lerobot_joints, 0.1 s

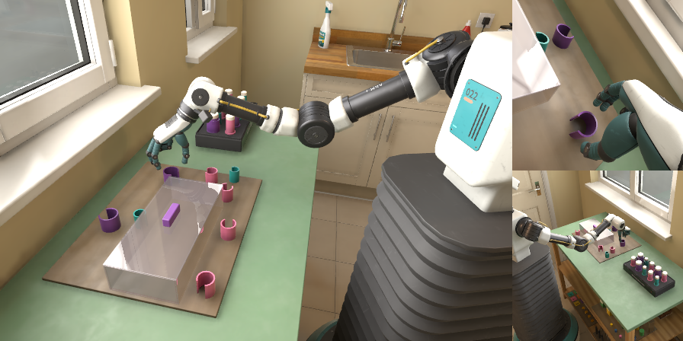R joints 48 17 60 26 -73 -21, 654 -356 77, 0 0 -100, 98 22 0, 59, tips 15 10 125, 23 84 126, 7 84 125, -10 40 66, -21 39 60. Torso joints 378. Base. Camera 566 510 616, -15 -82 -55, -99 15 5
{"j1.pos": 47.8, "j2.pos": 17.2, "j3.pos": 60.2, "j4.pos": 25.6, "j5.pos": -73.3, "j6.pos": -21.5, "grip.pos": 62, "thumb_x.pos": 14.7, "thumb_y.pos": 9.7, "thumb_z.pos": 124.5, "index_x.pos": 23.5, "index_y.pos": 84.5, "index_z.pos": 125.6, "middle_x.pos": 6.8, "middle_y.pos": 83.8, "middle_z.pos": 125.2, "ring_x.pos": -9.8, "ring_y.pos": 40.4, "ring_z.pos": 66.2, "little_x.pos": -21.0, "little_y.pos": 38.7, "little_z.pos": 60.0, "t1.pos": 377.8, "forward.pos": 0.0, "left.pos": 0.0, "turn_left.pos": 0.0}

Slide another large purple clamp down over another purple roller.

{"j1.pos": 48.0, "j2.pos": 16.8, "j3.pos": 58.5, "j4.pos": 25.8, "j5.pos": -72.0, "j6.pos": -22.9, "grip.pos": 62, "thumb_x.pos": 14.8, "thumb_y.pos": 9.8, "thumb_z.pos": 124.5, "index_x.pos": 23.4, "index_y.pos": 84.6, "index_z.pos": 125.5, "middle_x.pos": 6.8, "middle_y.pos": 83.8, "middle_z.pos": 125.2, "ring_x.pos": -9.9, "ring_y.pos": 39.7, "ring_z.pos": 66.2, "little_x.pos": -20.8, "little_y.pos": 38.6, "little_z.pos": 59.9, "t1.pos": 377.8, "forward.pos": -0.1, "left.pos": 0.0, "turn_left.pos": 0.0}
